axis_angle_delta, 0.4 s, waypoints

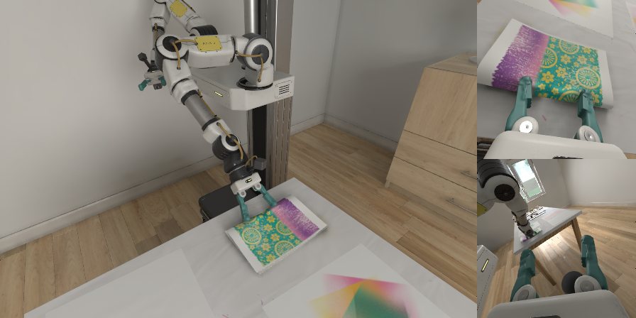R 344 -93 977, 44 90 -7, 89 -45 -13, 72. L 302 519 786, 0 78 -63, 100 -1 -1, 72. Camera 597 904 1271, -44 -71 -56, -83 55 -5

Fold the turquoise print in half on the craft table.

right position: 0.0 0.0 0.0; rotation: 0.28 -0.95 0.14 0.1
left position: 0.0 0.0 -1.4; rotation: -0.61 -0.48 -0.63 0.1
